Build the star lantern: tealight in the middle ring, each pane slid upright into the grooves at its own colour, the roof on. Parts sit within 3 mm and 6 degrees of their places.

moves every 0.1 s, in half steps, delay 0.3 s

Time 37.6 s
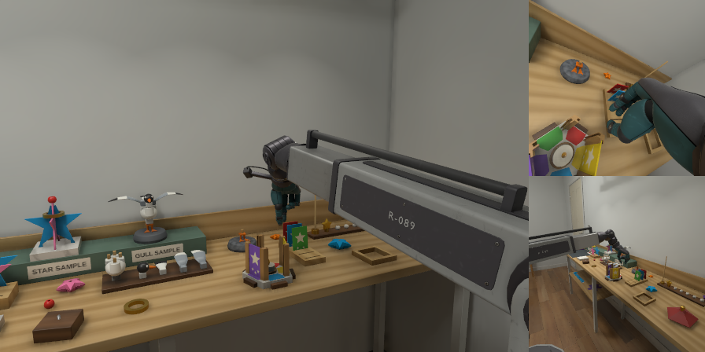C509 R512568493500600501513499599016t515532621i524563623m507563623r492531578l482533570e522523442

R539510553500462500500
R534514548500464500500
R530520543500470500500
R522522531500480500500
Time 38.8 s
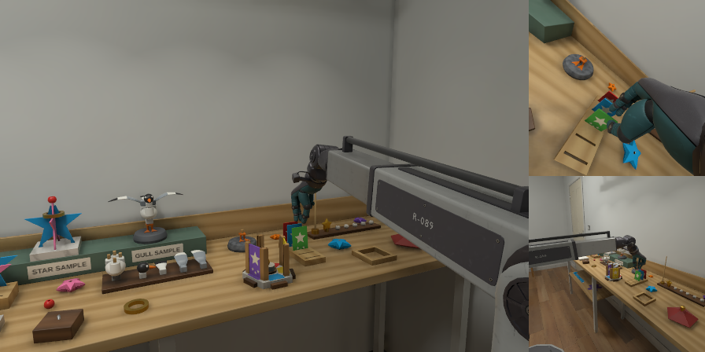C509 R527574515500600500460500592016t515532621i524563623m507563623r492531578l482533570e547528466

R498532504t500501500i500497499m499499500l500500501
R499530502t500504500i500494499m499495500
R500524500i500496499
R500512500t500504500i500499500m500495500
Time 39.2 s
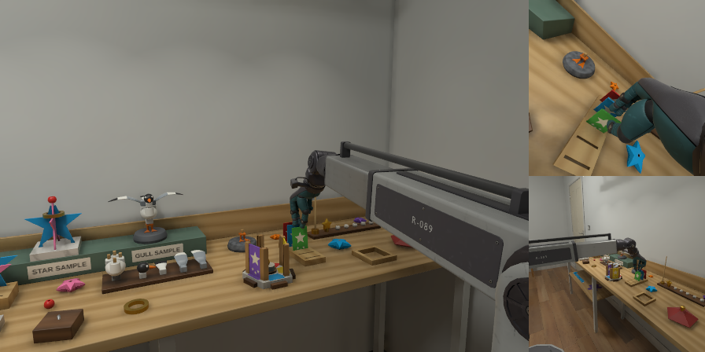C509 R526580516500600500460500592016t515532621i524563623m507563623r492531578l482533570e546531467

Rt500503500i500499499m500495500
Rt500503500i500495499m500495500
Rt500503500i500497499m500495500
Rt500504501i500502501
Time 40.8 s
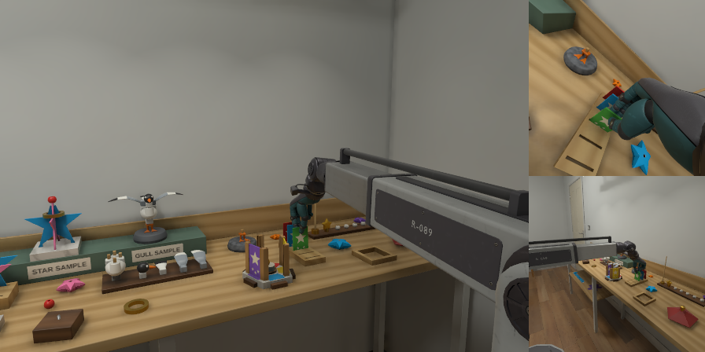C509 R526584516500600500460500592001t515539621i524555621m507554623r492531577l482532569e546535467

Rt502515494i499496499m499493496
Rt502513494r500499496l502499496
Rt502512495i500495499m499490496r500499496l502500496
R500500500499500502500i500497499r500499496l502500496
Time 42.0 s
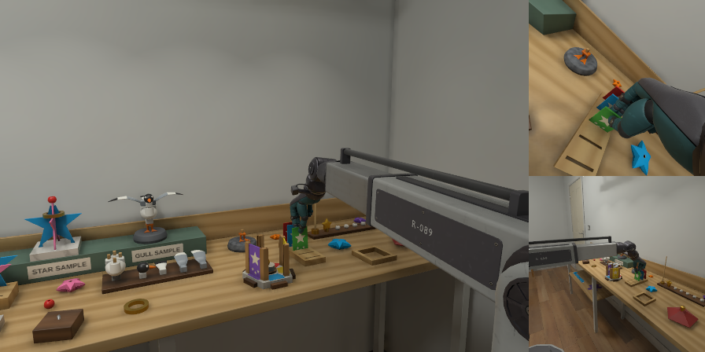C509 R526583516500600500460500592000t516541621i523555621m508554623r492528568l483530559e546535467

R476416479500488500500
R460424464500480500500i499496499r500501498
R447436450498472499500
R437452442498468499500
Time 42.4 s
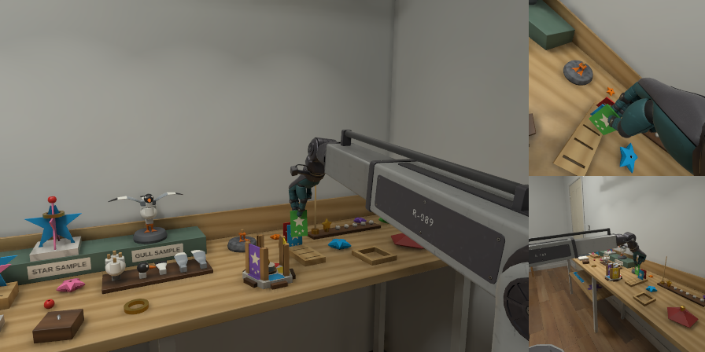C509 R525567514500600500457500591000t517541621i523557622m508552623r492528565l484531557e546524467

R434468439499466502500
R431478435499464502500
R431490435499462502500
R432498438499464502500
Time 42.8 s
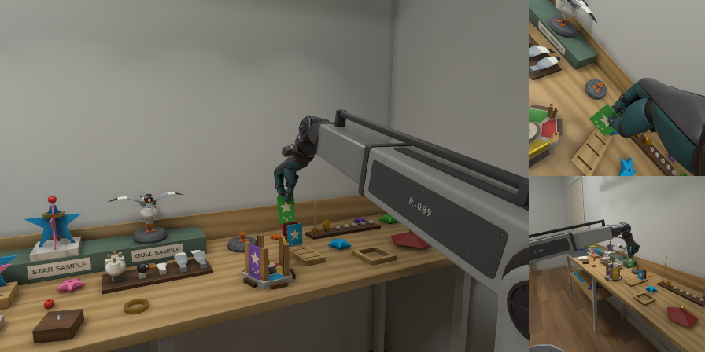C509 R513554503500600500439500579000t517541621i523557622m508552623r492529565l484531556e540511460

R436504439498466499500t498513494i500497499r499500498l500500501
R443512444498470499500
R459518462499478502500
R475520477499486502500
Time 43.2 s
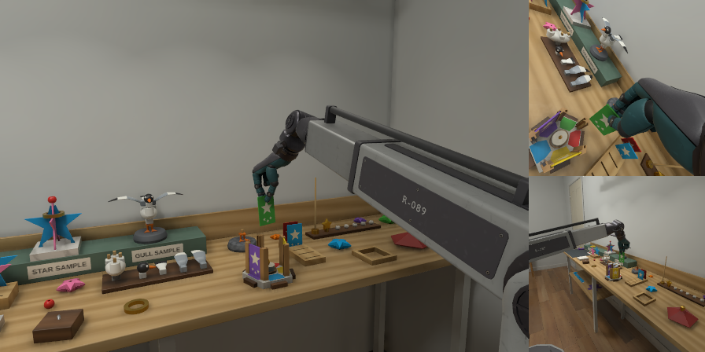C509 R498552489500600501420500560000t517541621i523557622m508552623r492529565l484531556e532509453

R487512490
hold
hold
hold
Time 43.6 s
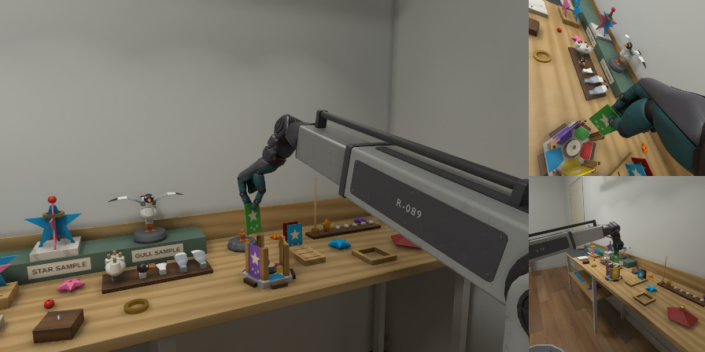C509 R490556481500600500412500547000t516541621i523557622m508552623r492529564l483531556e526512448

hold
R502504501499492502500
R504506502500486504500
R504506502502484505500
R503506499502484505500
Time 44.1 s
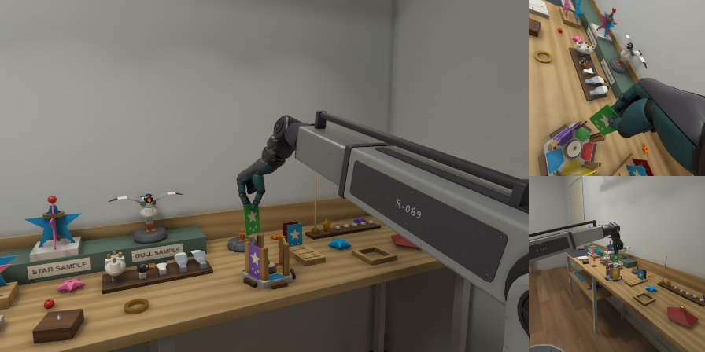C509 R490556481500600500412500547000t516541621i523557622m508552623r492529564l483531556e526512448

R503506499500484504500
R504504502500486504500
R504504502500486504500
R503506499500486504500
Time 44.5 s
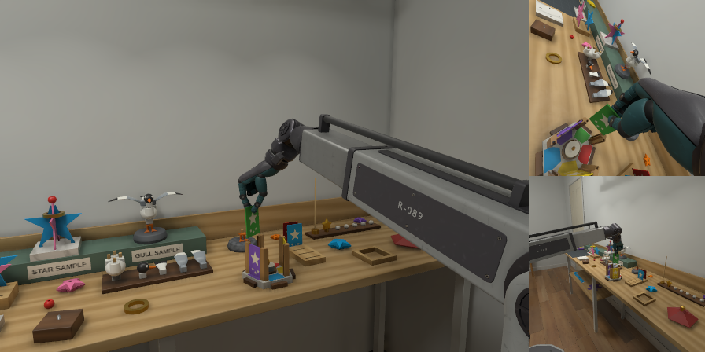C509 R491557480496600501407496535000t516541621i523557622m508552623r492529564l483531556e528514450

R500508500500490504500
R500510500t497512495
R502512501
R501512503
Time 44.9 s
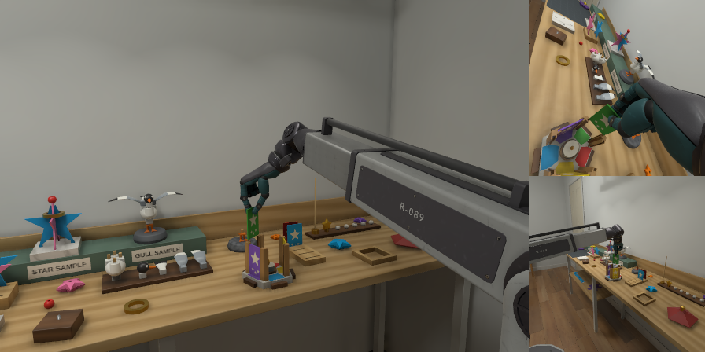C509 R491558480492600501404492525000t516541621i523557622m508552623r492529564l483531556e531516453

hold
hold
R500500500
hold
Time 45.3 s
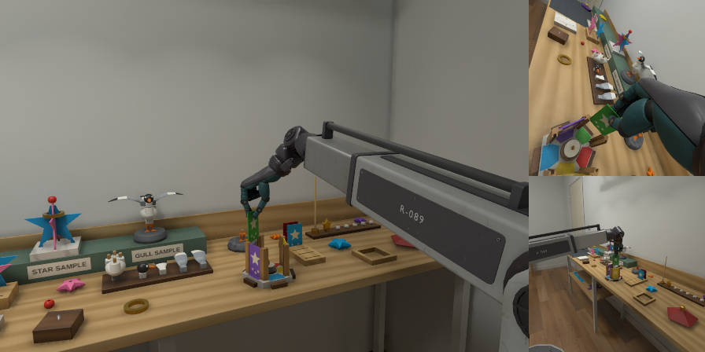C509 R491561480492600501403492525000t516541621i523557622m508552623r492529564l483531556e531518453

R499504502i500498500m497490495
R499520502
R500538500
R500554500
R502562501501500498500
R501560503
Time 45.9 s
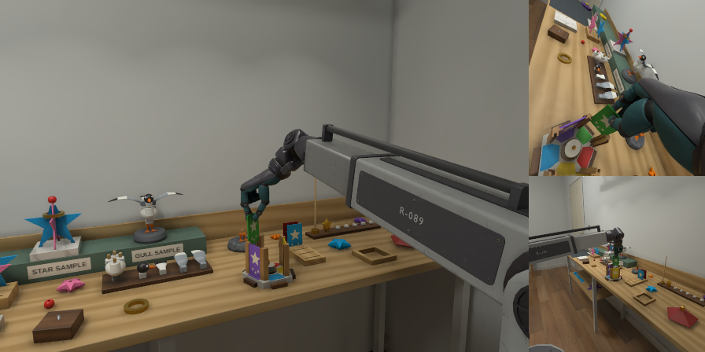C509 R491564480492600501403492525000t515541621i523558622m504552623r492529564l483531556e531520453

R499550502t499509496m501492496r500500499
R499536502t500503499i500499500m501498499
R499524502t500499500i500501500m500501500r500500499l500500499
Rr499500500l500500499
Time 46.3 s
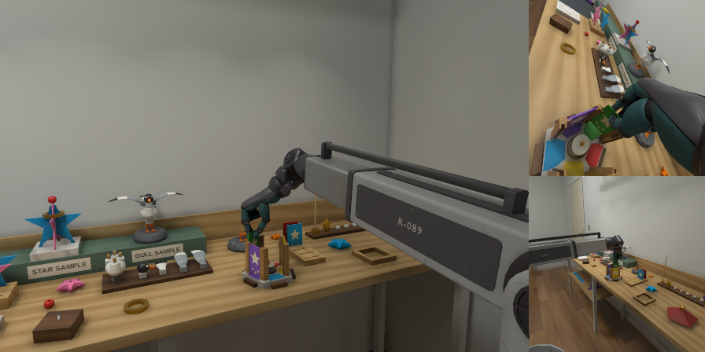C509 R491576480492600501403492525000t515541621i523558622m504552623r492529564l483531556e531530453

Ri500501501m499501500r499500500l500500501
Rt500499500i500502501m499501500r500501500l500500501
Rt500497500i500503501m499503500r501500500
Rt500493500i500506501m500508500r500500503l500500502
Ri500504501m502508500r500500503l500500508
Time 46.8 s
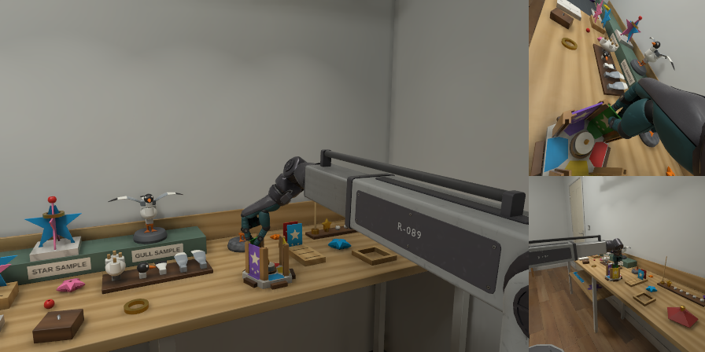C509 R491581480492600501403492525002t515539622i523559622m504553623r491529565l483531556e531535453

Ri500502500m502507500r499502510l500500510
R500492500i500499500m502503500l500499508
R500474500l500501507
R503460503500502500500m501500500r500501503l500501505
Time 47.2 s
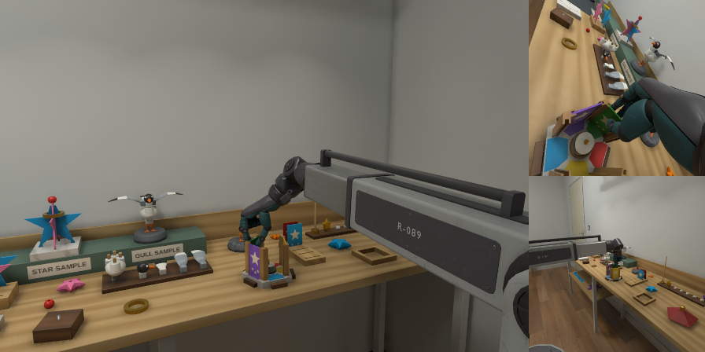C509 R491581480492600501403492525015t515533622i523564623m504561623r492529568l482531560e531535453

R508462512498506499500r500501503l500502504
R517468522498512499500
R527476539499522497500l500501502
R535480551501530498500
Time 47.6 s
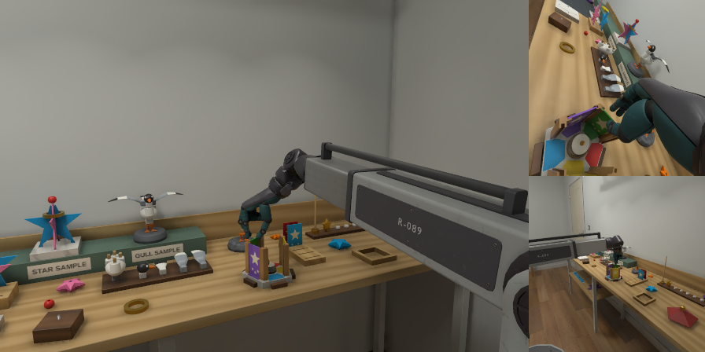C509 R491574481493600501404492526016t515532622i523563623m506563623r491531577l482531568e531531453

R541484558501536498500
R546490562499538497500
R546496562499538497500
R545500564500538496500
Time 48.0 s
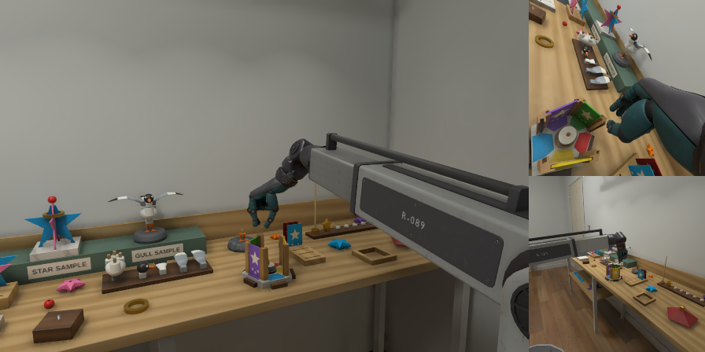C509 R498569490494600502410494543016t515532622i523563623m506563623r491532578l482532570e534525456

R544502561500536496500
R544504561499538497500
R543508563499538497500
R544512561500536496500
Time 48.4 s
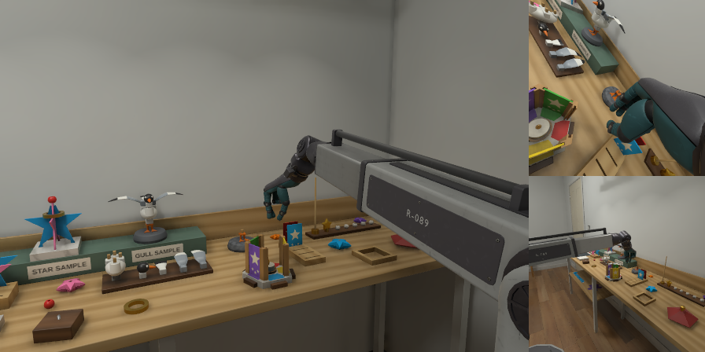C509 R508568503497600502426496567016t515532622i523563623m506563623r491532578l482532570e539523462

R543516559497536497500
R536520549499530497500
R525524534501520498500
R513522521501512498500
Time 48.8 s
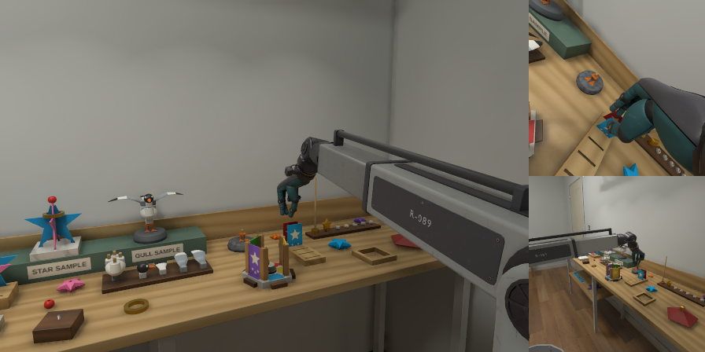C509 R518570517499600501447499585016t515532622i523563623m506563623r491532578l482532570e542524469

R505512509
hold
hold
hold
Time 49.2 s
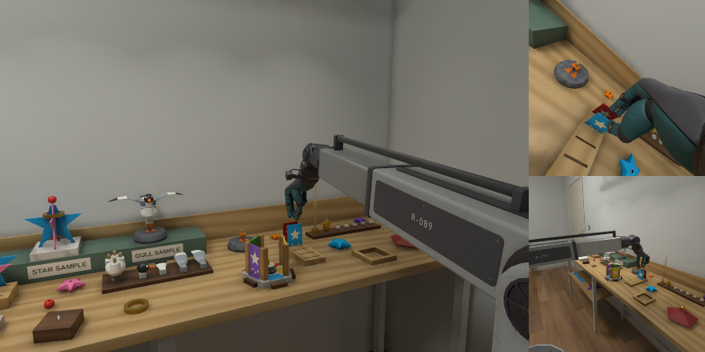C509 R523574523500600500460500592016t515532622i523563623m506563623r491532578l482532570e543527475

hold
R498520499
R498540499t500501500i500497499m500498500
R499542502t500505500i500494499m500495500
R499534502i500496499
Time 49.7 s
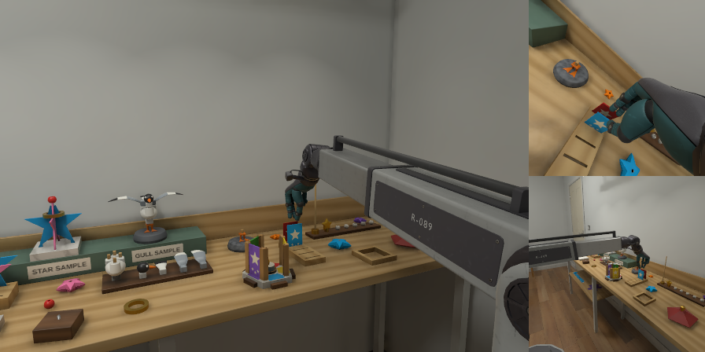C509 R523576523500600500460500591016t515532622i523563623m506563623r491532578l482532570e543529475

R500520500t500504500i500499500m500495500
Rt500504500i500499500m500495500
Rt500504500i500496499m500495500
Rt500504500m500495500
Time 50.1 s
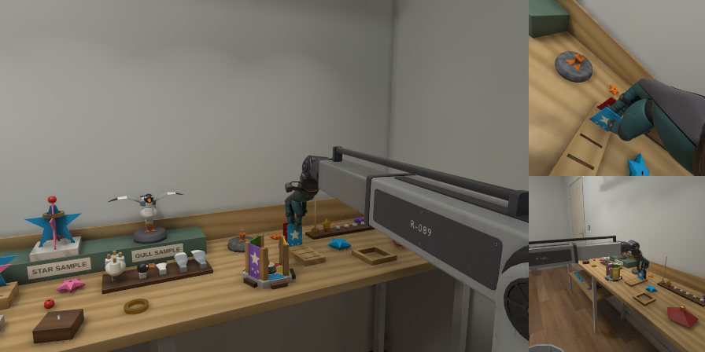C509 R523583523500600500460500591007t515536622i523558622m506558623r491532578l482532570e543535475

Rt500499500i500496499m500499500
Rt500499500i500497499
Rt501505498i500499500m500497498
Rt501512496i499498499m500494497r500499496l501499498
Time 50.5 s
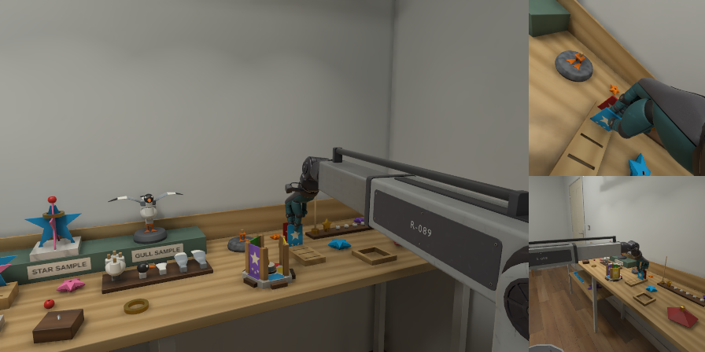C509 R523583523500600500460500591001t515538622i524555621m506554624r491532578l482532570e543535475

R500496500t502517493i499496498m499492496l501499496
R499476502i499494498m499492496r500499496l502499496
R498450499i499494498m499491496r500499496l502500496
R497426492t502513495r500499496l502500496
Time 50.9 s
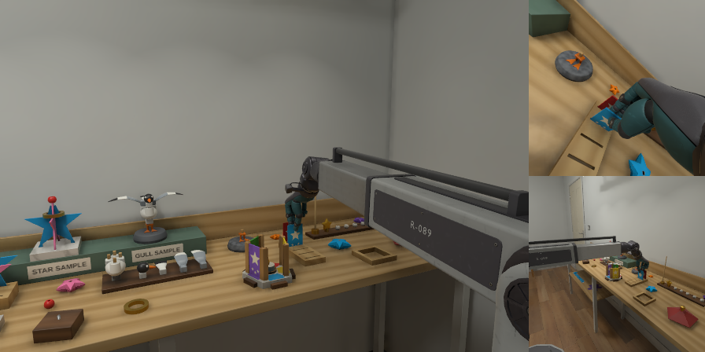C509 R523583523500600500460500591000t515540622i523554621m506553623r491531577l482532569e543535475

R493410480r500499496l501499496
R486412455498498499500r500499496l501499496
R480426432t501514494r500499496l500499496
R475444412
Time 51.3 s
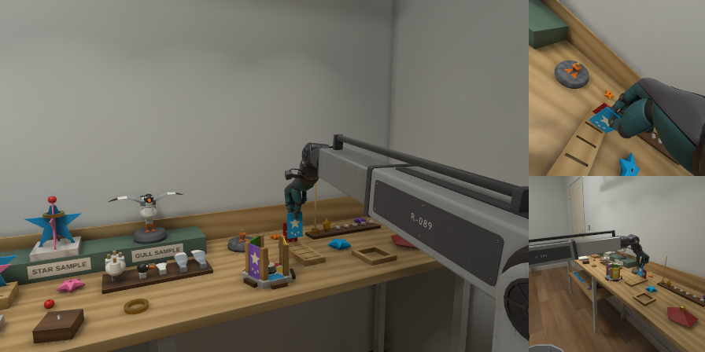C509 R522568521500600501460499591000t515540622i524554621m506553623r492530572l484531563e542522473

R472460404500498500500r500499496l500500498
R469472397
R471482397497498501500r500500496l500501498
R469490395497498501500
